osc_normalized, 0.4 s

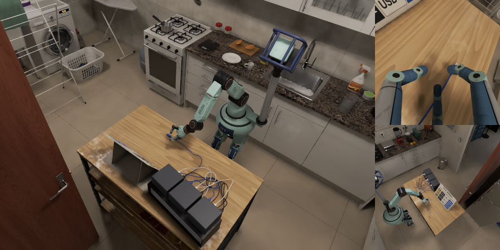R 496 -205 88, 24 -61 -75, -97 -23 -12, 45, tips 0 -31 146, 27 15 147, -26 15 147. Base. Camera 1480 641 1574, -56 -41 -72, -64 77 6

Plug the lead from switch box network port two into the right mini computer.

[-0.156, -0.157, -0.110, 0.028, 0.113, -0.401, 0.36, 0.000, 0.000, 0.000, 0.000, 0.000, 0.000, 0.000, 0.000, 0.000, 0.000, 0.000, 0.000]
